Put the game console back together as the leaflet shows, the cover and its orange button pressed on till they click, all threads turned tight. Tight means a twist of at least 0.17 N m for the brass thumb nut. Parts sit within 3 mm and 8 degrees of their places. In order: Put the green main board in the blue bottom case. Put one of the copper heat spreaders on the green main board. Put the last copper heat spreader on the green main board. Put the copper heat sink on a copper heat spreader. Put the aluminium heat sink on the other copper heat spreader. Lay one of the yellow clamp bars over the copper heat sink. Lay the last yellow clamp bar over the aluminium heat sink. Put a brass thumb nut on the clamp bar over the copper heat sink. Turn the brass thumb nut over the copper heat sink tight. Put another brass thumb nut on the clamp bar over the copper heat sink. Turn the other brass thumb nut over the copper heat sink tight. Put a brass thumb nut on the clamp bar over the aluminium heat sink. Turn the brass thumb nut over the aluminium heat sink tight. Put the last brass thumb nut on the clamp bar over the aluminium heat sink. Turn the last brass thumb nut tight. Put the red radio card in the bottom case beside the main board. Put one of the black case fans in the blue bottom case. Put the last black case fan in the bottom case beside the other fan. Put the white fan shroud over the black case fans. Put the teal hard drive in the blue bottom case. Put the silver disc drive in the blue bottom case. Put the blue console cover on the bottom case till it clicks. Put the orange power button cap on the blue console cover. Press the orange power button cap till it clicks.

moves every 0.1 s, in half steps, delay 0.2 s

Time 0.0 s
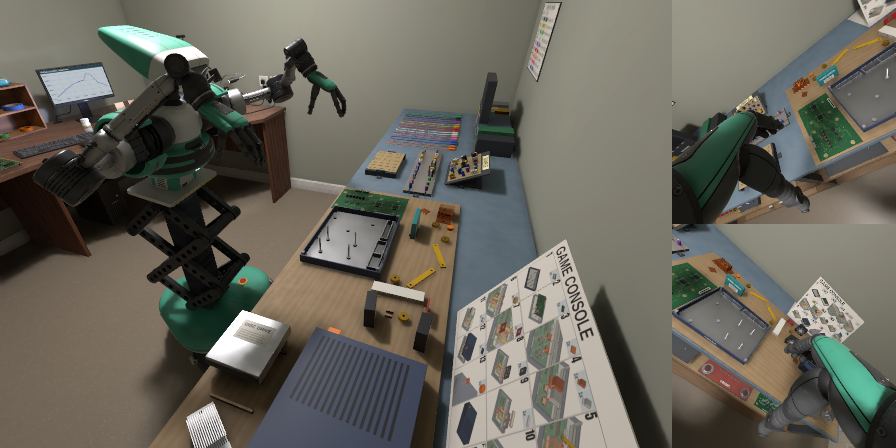C534 R440578444499600499596500472096t515488623i521606624m504606625r487607622l472604602e356577413 L489581551499600500404499528096t515512623i521394624m504394625r487393622l472396602e439575626

hold
R501500503
R503502506505500499500
R507504516511498497500
R511506525517498494500
R515508537525496494500
R518508548535496493500
R521506559544496493500
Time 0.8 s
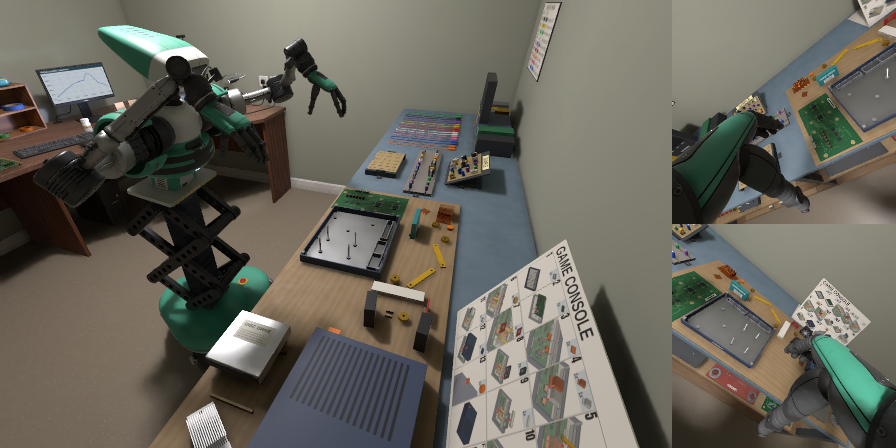C534 R441579447502600507596500473096t515488623i521606624m504606625r487607622l472604602e356577413 L489581551499600500404499528096t515512623i521394624m504394625r487393622l472396602e439575626

R520502568551498493500
R521496575561500494500e501526498
R519486578570502495500e501532498
R516474579581504497500
R515462574590508502500
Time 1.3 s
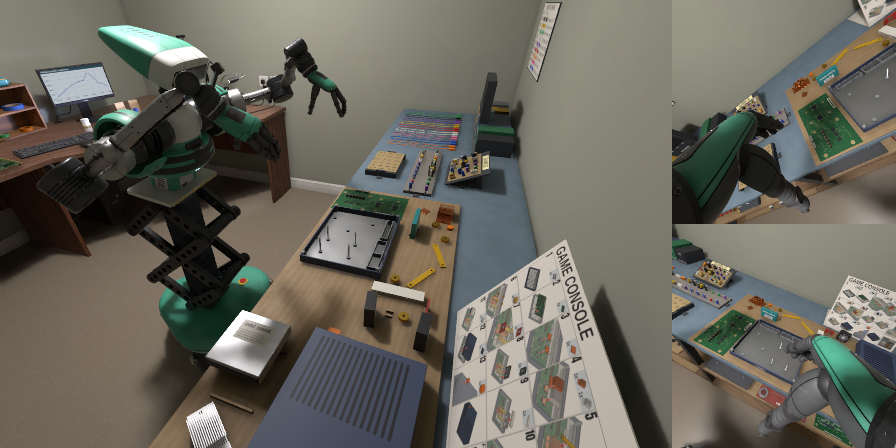C534 R447580465506589546597505476096t515488623i521606624m504606625r487607622l472604602e356582413 L489581551499600500404499528096t515512623i521394624m504394625r487393622l472396602e439575626

R515446562598510507500
R516434544604512513500e493536500
R517424522611514517500e490538501
R522420494619516524500e481536500
R527422462624518529500e478534501
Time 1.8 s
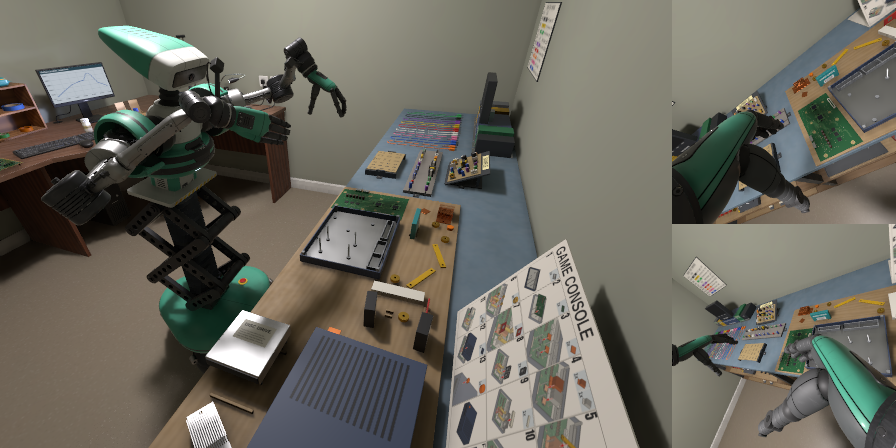C534 R451566485510529595595527482096t515488623i521606624m504606625r487607622l472604602e355590412 L489581551499600500404499528096t515512623i521394624m504394625r487393622l472396602e439575626

R529428436634516540500e480534502
R524446428642504554500e480530502
R517466436643490564500e480522502
R515490444640482569500e482518503
R517514447638476572500
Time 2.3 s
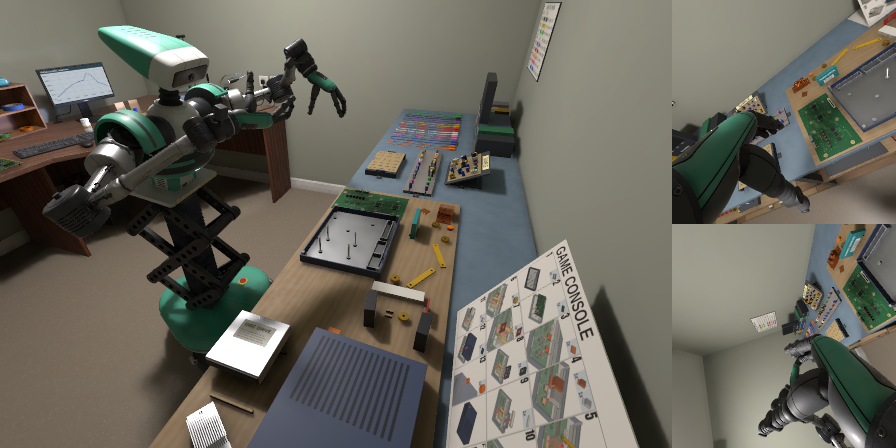C534 R458544474531432566578558523096t515488623i521606624m504606625r487607622l472604602e350598413 L489581551499600500404499528096t515512623i521394624m504394625r487393622l472396602e439576626

R521540452637476574500
R523564458636476576500
R520586470634478577500
R512600484630482575500
R503608488625492576500
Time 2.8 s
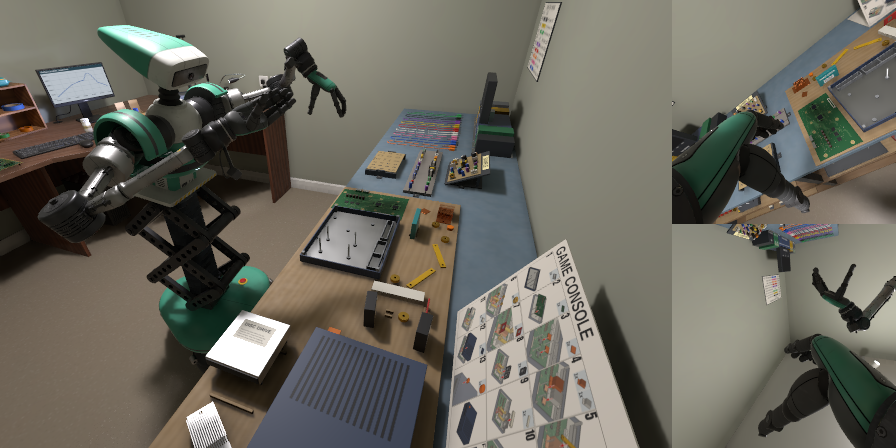C534 R465550457578440482535517592096t515488623i521606624m504606625r487607622l472604602e345602413 L489581551499600500404499528096t515512623i521394624m504394625r487393622l472396602e439575626

R495608476614508574500
R485598463596522570500
R472588460578530565500e485490498
R460582465566534562500e489490498
R451578476559534558500e489492498
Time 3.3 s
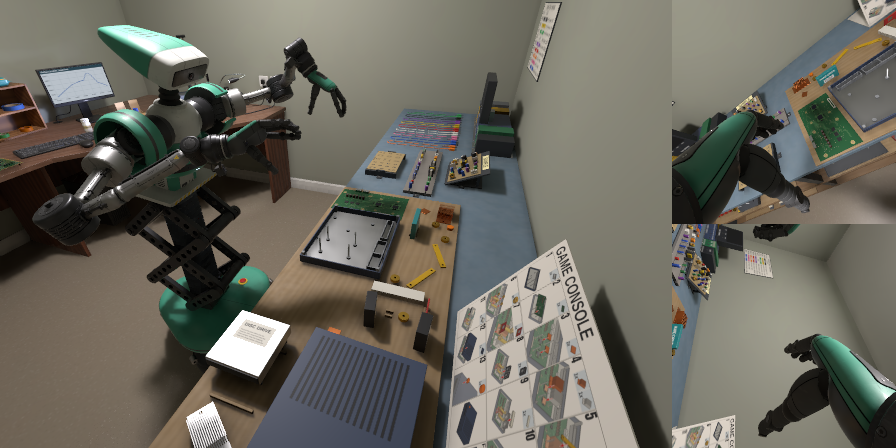C534 R466581450587535466549446569096t515488623i521606624m504606625r487607622l472604602e341603414 L489581551499600500404499528096t515512623i521394624m504394625r487393622l472396602e439575626

R445572486552532554500e491490499
R440564492544530551500e489490498
R437556497539528548500e491490499
R438548503534526545500e494492499
R441538505528524540500e496492500
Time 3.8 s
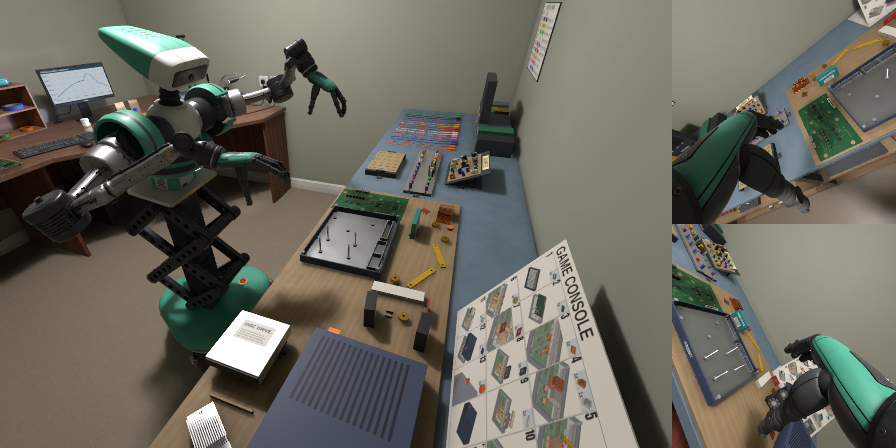C534 R452603445546586478588458522096t515488623i521606624m504606625r487607622l472604602e337600413 L489581551499600500404499528096t515512623i521394624m504394625r487393622l472396602e439575626

R446530505521522536500e497494498
R450524505515518530500e494494499
R459518503512514523500e497496501
R468512502509510519500
R477508503507506516500
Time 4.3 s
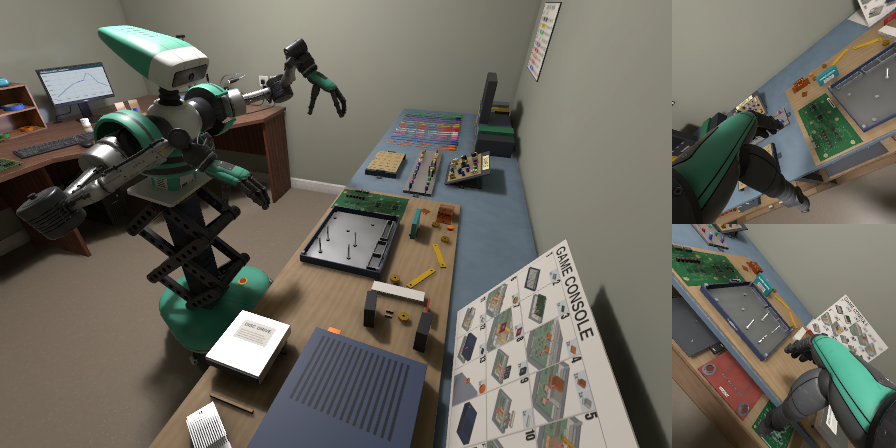C534 R436614446511599495599489495096t515488623i521606624m504606625r487607622l472604602e335598413 L489581551499600500404499528096t515512623i521394624m504394625r487393622l472396602e439575626

R487504502502504508500
R495502501501502503500
hold
hold
hold
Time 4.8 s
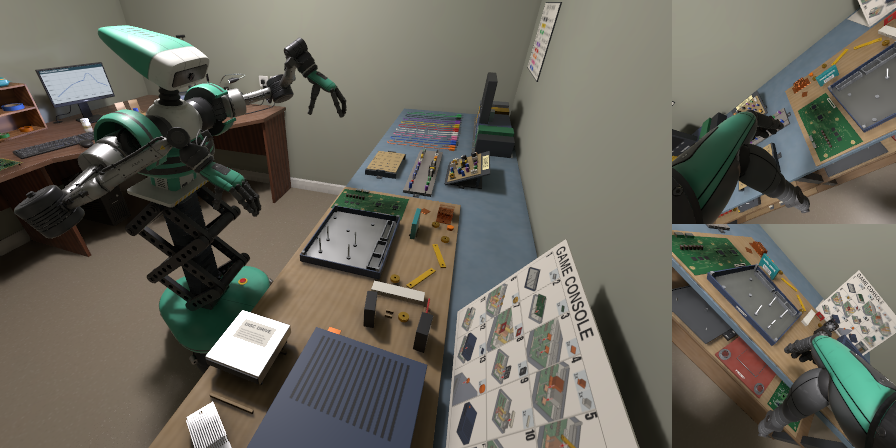C534 R430616447500600500599500489096t515488623i521606624m504606625r487607622l472604602e335598413 L489581551499600500404499528096t515512623i521394624m504394625r487393622l472396602e439575626

hold
Li501500500r500508501l500501501
Li502500500m501500500r500538496l502520507
Li502500500m502500500r502562471l505552498
Lr502551451l507561471
Lr503523453l505538452
Ll502511465
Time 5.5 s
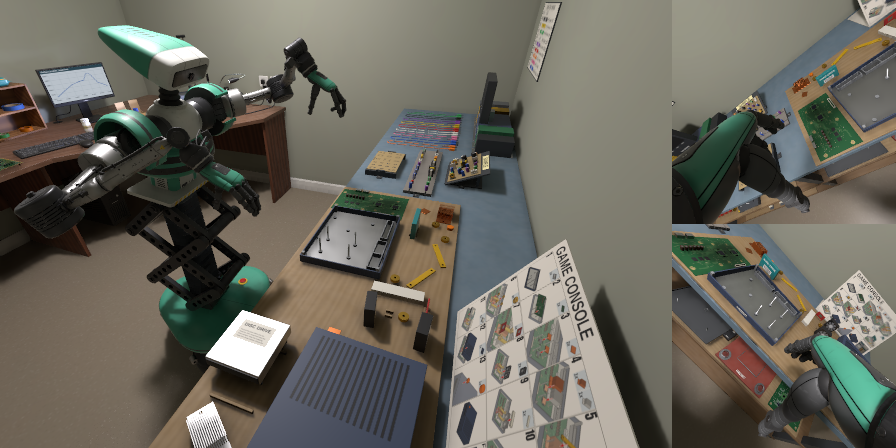C534 R430616447500600500599500489096t515488623i521606624m504606625r487607622l472604602e335598413 L489581551499600500404499528096t515512623i523395624m505394625r488449604l475437606e439575626

Ll500499484
Lr500500498
L497500510500496500500t500495501i500508501m500506500r500500499l500500497
L492504525500490500500t500489501m500511500
L486508543500484500500t500492501i501507500m500512500
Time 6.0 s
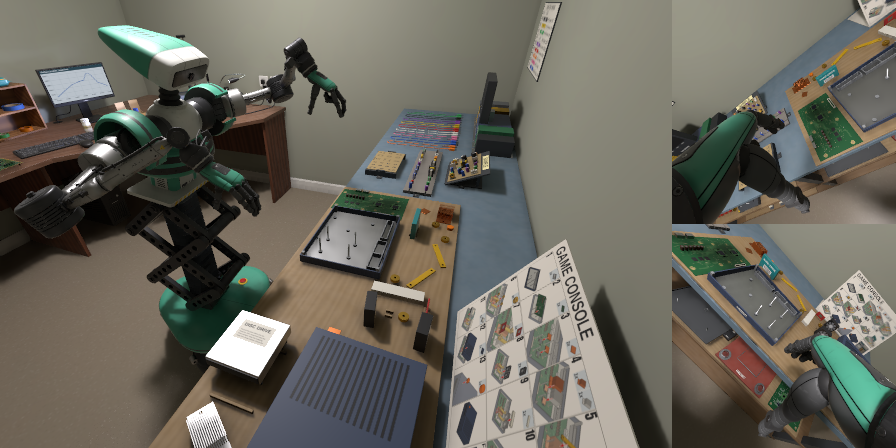C534 R430616447500600500599500489096t515488623i521606624m504606625r487607622l472604602e335598413 L489581551499600500404499528096t515512623i523395624m506394625r490459567l479461561e439575626

L482510559500476500500t500494500i501505500m500505500
L478514573500464500500t500496500i500502500
L474516587499454502500t500483501i499508501m500507500r500500498l501500498
L471518597501444503500t500496500i500503500m500503500r500500499l501500500
L470520603501436503500t500503500i501500500m501500500
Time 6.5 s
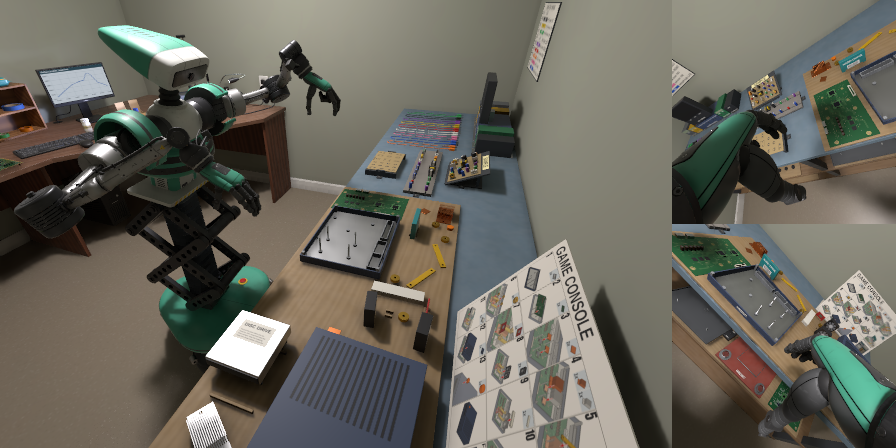C534 R430616447500600500599500489096t515488623i521606624m504606625r487607622l472604602e335598413 L486584563499600499400500510080t515501624i524406625m506405625r490460567l478461560e434577634

L473520598502436501500i500497500m500497500r500500501l500500501
L475518585502442501500e464492534
Re500498500 L478516573501450503500e457474533
Re500496500 L479516567501454503500e453466533
L481522563502454501500e454470526
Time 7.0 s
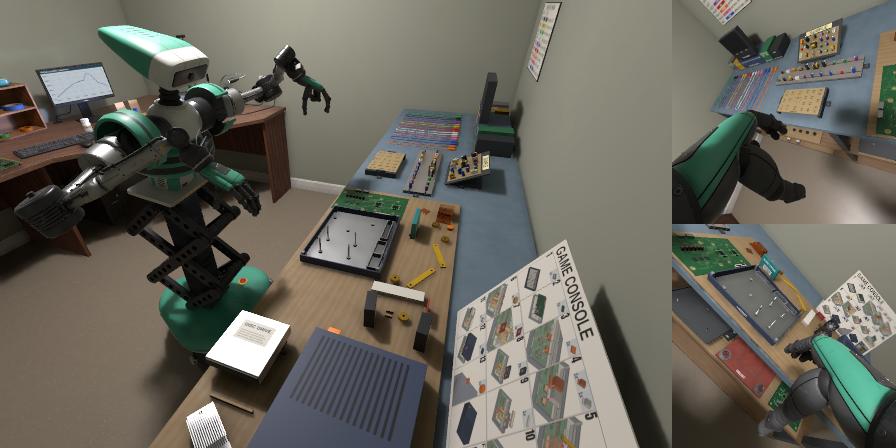C534 R430616447500600500599500489096t515488623i521606624m504606625r487607622l472604602e335598413 L478589589499600499411499454077t515499625i523407626m506407625r490460566l479461560e423579646

L483528560500456500500e456474523
L484538558499456502500e460482521
L484560558499450502500e464488518
L486584552501444503500e479498511
L490598533501446503500
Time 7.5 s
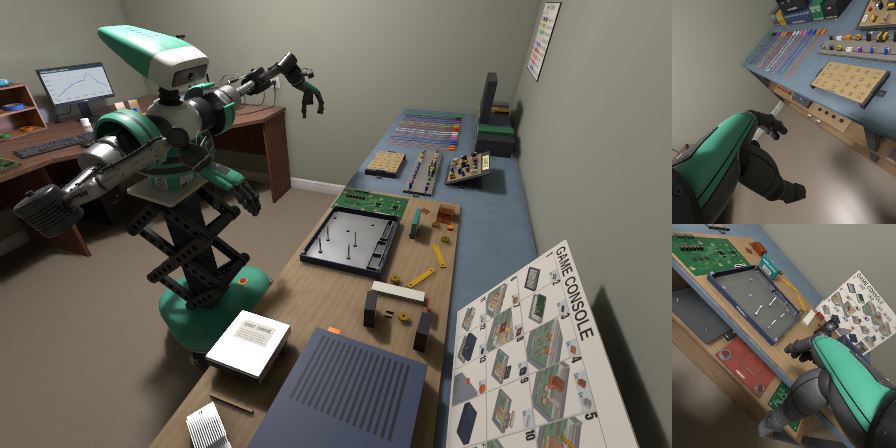C534 R430616447500600500599500489096t515488623i521606624m504606625r487607622l472604602e335597413 L473597605499600498437498422077t515499625i523407626m506407625r490460566l479461560e411572653

L495602516502456501500
L499594506500472500500e513524498
L499578502500488500500e509530501
R498498499 L500560500e506526501
L500544500
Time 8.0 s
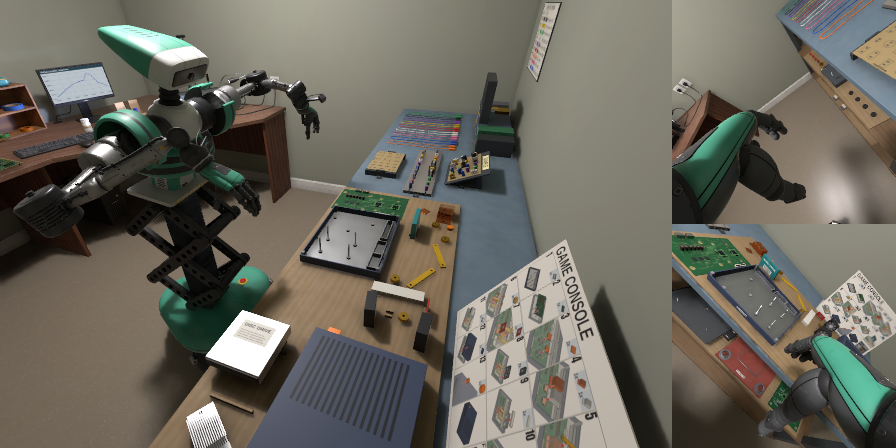C534 R430616447500600500599500489096t515488623i521606624m504606625r487607622l472604602e335597413 L471621611499600497470497405077t515499625i523407626m506407625r490460566l479461560e411575654

L500522500
L498508499
hold
hold
hold
B503498500
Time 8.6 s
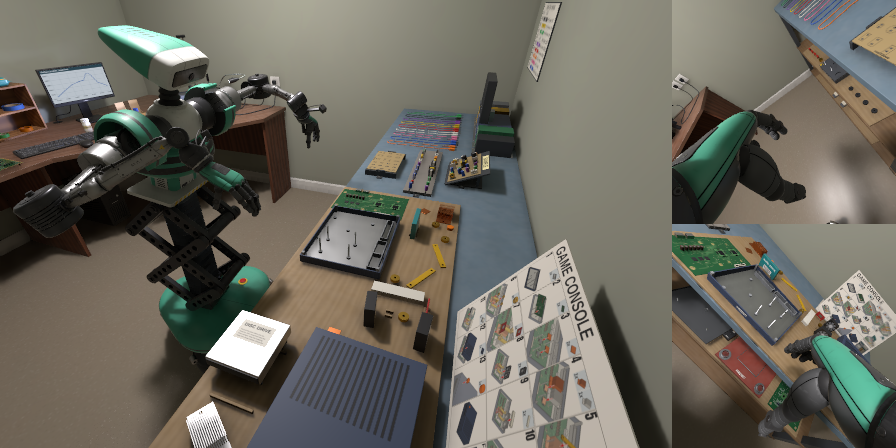C534 R430616447500600500599500489096t515488623i521606624m504606625r487607622l472604602e334597413 L471629611499600498470497405077t515499625i523407626m506407625r490460566l479461560e411578655

B509494499
B515489498
B520486497
B525482497
B530479497
B534475496
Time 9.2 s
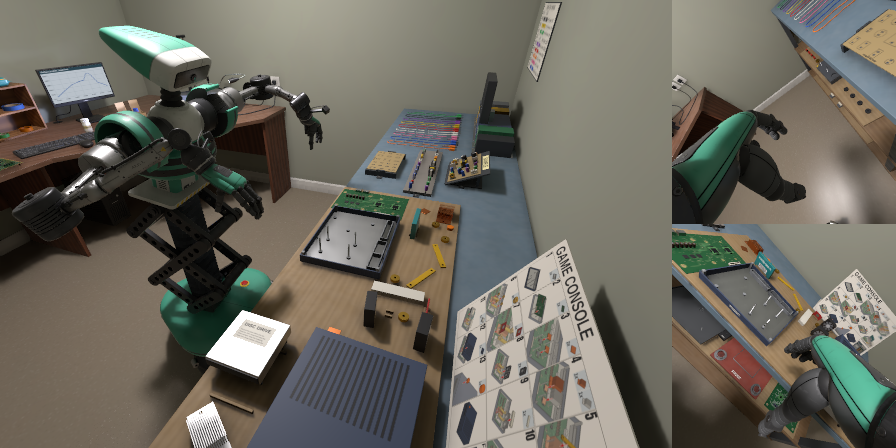C534 R433616442500600500599500488096t515488623i521606624m504606625r487607622l472604602e338597408 L476629605499600497470497405077t515499625i523407626m506407625r490460566l479461560e416578649

B537473495
B540471495
B543470495
B544469495
B544468495
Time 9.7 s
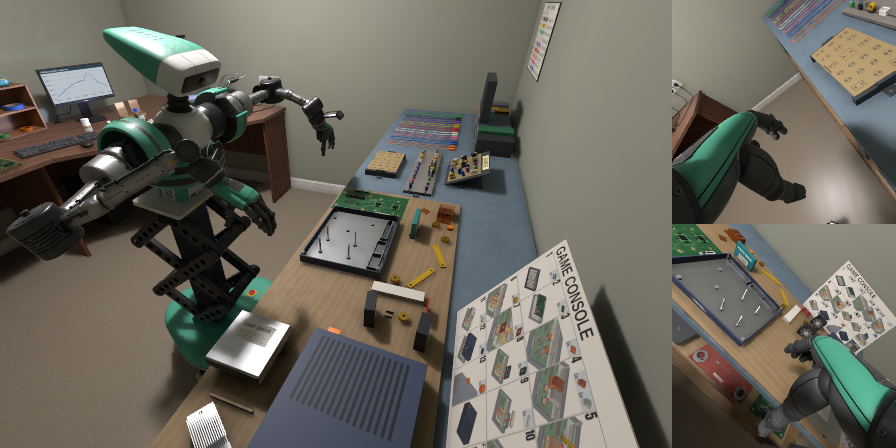C534 R444616425500600500599500487096t515488623i521606624m504606625r487607622l472604602e349597390 L488629588499600497469497405077t515499625i523407626m506407625r490460566l479461560e431578630

R500500500 B544468495
B543469495
B540471495
B537473495
B534476495
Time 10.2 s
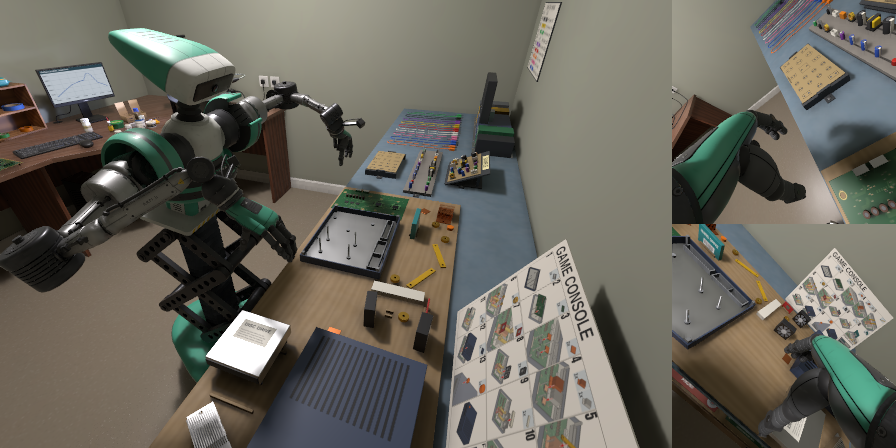C534 R461616398500600500599500485096t515488623i521606624m504606625r487607622l472604602e364597368 L508629560499600498467498406077t515499625i523407626m506407625r490460566l479461560e450578606

B530479496
B526482497
B521485498
B515489498
B508494499
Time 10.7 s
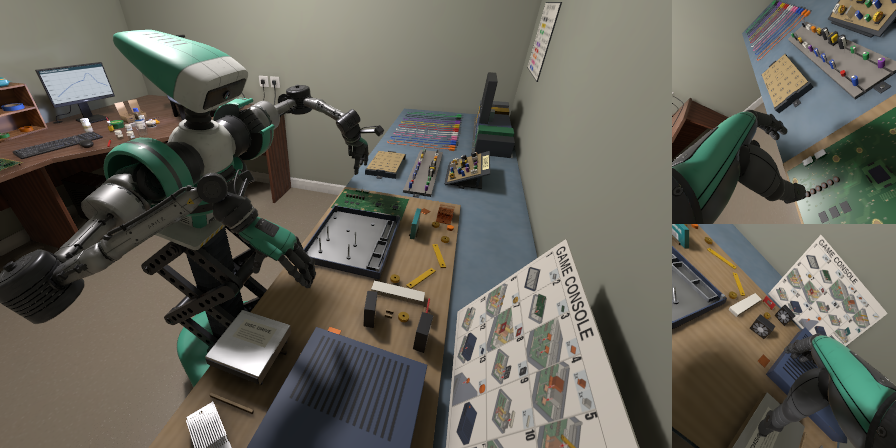C534 R471616381500600500599500484096t515488623i521606624m504606625r487607622l472604602e374597351 L521629543499600498465498406077t515499625i523407626m506407625r490460566l479461560e464578588

hold
hold
hold
hold
hold
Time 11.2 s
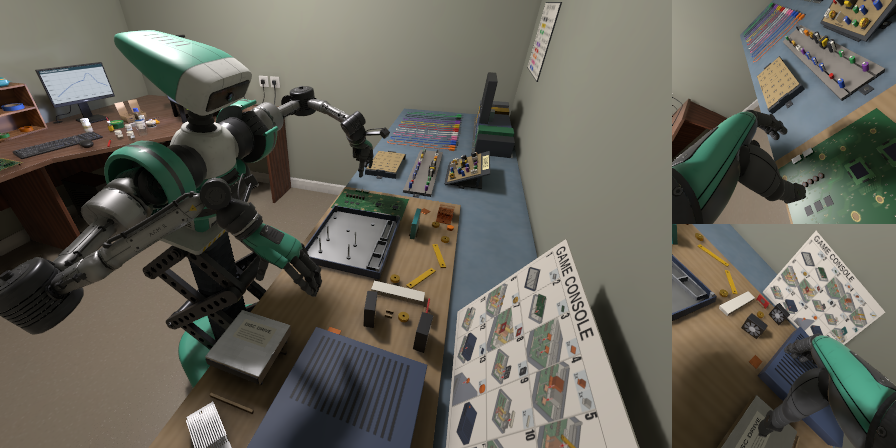C534 R474616376500600500599500483096t515488623i521606624m504606625r487607622l472604602e376597347 L524629537499600498465497406077t515499625i523407626m506407625r490460566l479461560e467578584

hold
hold
L500516504
L500536504
L501552505
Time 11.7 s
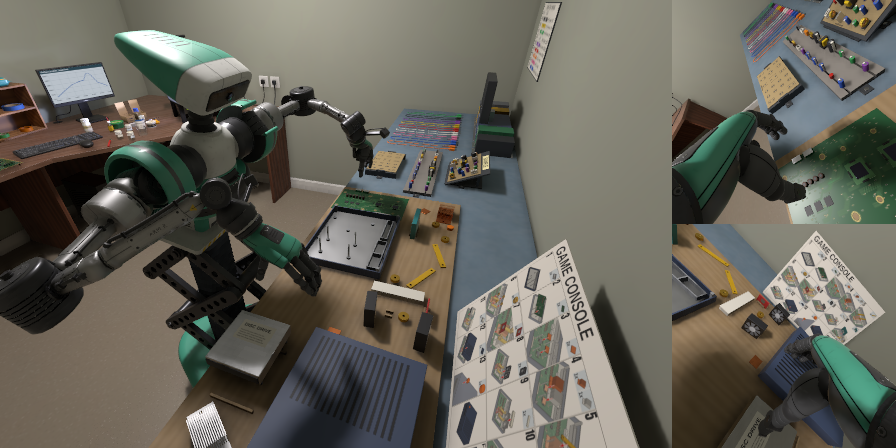C534 R474616375500600500599500483096t515488623i521606624m504606625r487607622l472604602e376597347 L524629537499600498465497406077t515499625i523407626m506407625r490460566l479461560e467578584

L503558506
L502556508
L499546506e497516501
L498526503e497512501
Le497506501
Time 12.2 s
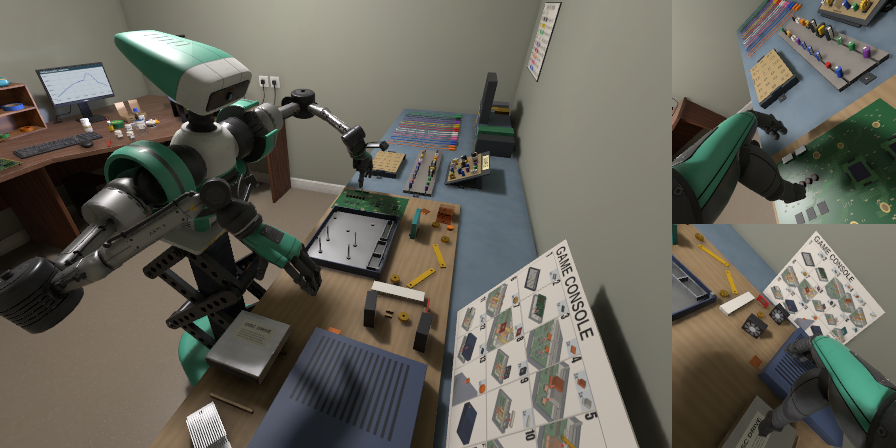C534 R474616376500600500599500483096t515488623i521606624m504606625r487607622l472604602e376597347 L525642539499600498465497406077t515499625i523407626m506407625r490460566l479461560e467581584

hold
hold
L500510496500498500500
L501522491
L501532494
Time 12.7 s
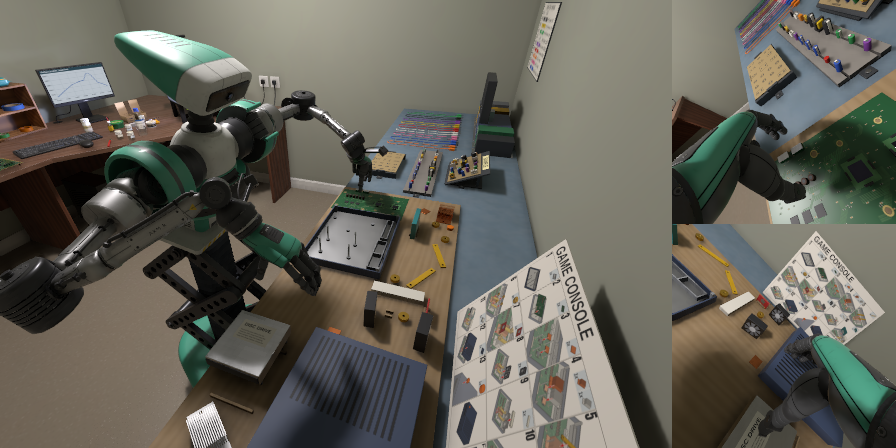C534 R474616376500600500599500483096t515488623i521606624m504606625r487607622l472604602e377597347 L525645539499600498465497406077t515499625i523407626m506407625r490460566l479461560e467583584

L501534498
L500532500e501512498
L498526499t500499500i500501500m500503500
L497514501t500497500i500503500m500505500
L500504500500502500500m500505500
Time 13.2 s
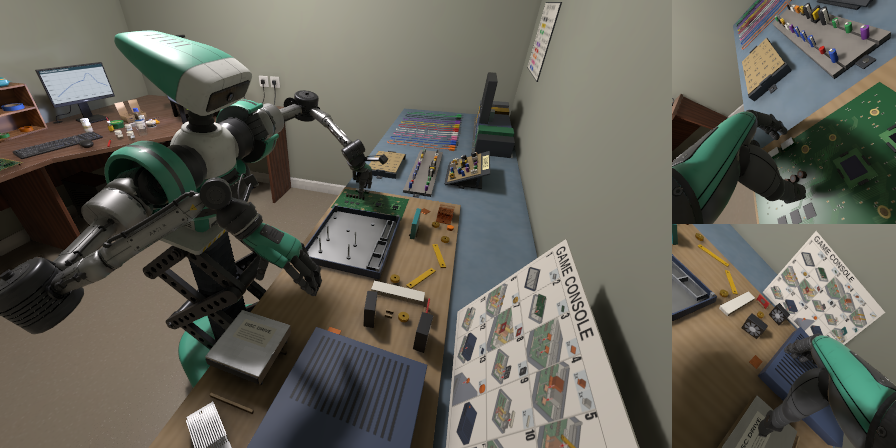C534 R474616375500600500599500483096t515488623i521606624m504606625r487607622l472604602e377597347 L525652538499600498466498406077t515499625i523407626m506407625r490460566l479461560e469583583

L500500500t500497500i500503500m500505500
L500500500500498500500t500497500i500503500m500505500
Lt500497500i500503500m500505500
Lt500497500i500503500m501500500
Lt500497500i500503500
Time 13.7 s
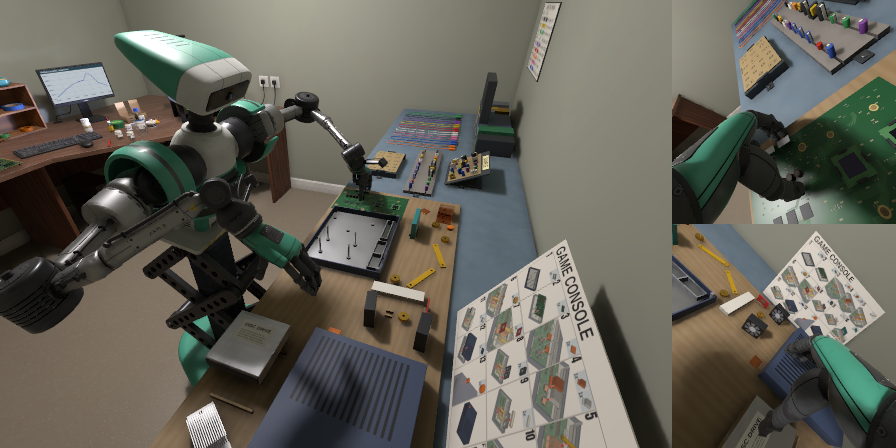C534 R474616376500600500599500483096t515488623i521606624m504606625r487607622l472604602e376597347 L525655538499600498466497406068t515495625i523411626m506414625r490460566l479461560e469584582

Lt500497500i500503500m500499500
Lt500497500i500504500
Lt500497500
Lt500497500i500498500
Lt500489499i500505499m500506499r500500499l500500499
Lt501475497i499513499m500513498r500500497l500500497
Lt503465492i499518498m500518496l501500497
L500498500r500500497
L500492500t504464491i499520497m499519495r500500497l501499497
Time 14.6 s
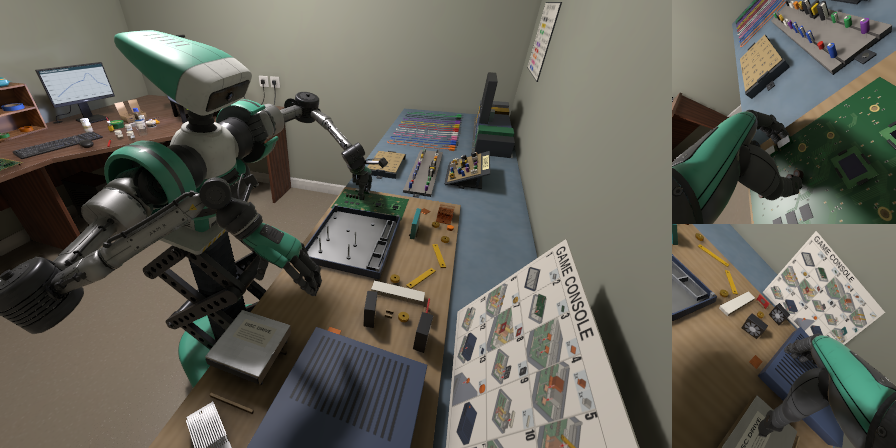C534 R474616376500600500599500483096t515488623i521606624m504606625r487607622l472604602e376597347 L525655538499600498466497406057t514488625i523416625m506416625r490460564l479461558e470584582

L500484500
L500476500r500500497l500500498
L500472500m500519496r500500497l500500498
L500464500
L499458502t503464491r499499498l500499498
